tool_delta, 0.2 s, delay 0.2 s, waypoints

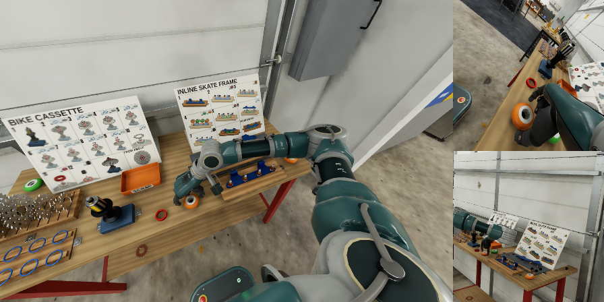R -136 540 243, 0 100 -1, -93 0 -36, 47, tips 15 4 124, 15 89 125, 6 44 74, -10 40 66, -22 39 60. Base. Head -23 48. Camera 568, 0 74 67, 100 0 0

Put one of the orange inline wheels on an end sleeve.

R500500509500500500499t499500501i500499501m500500501r500500500l500499500 B500500501 E501500
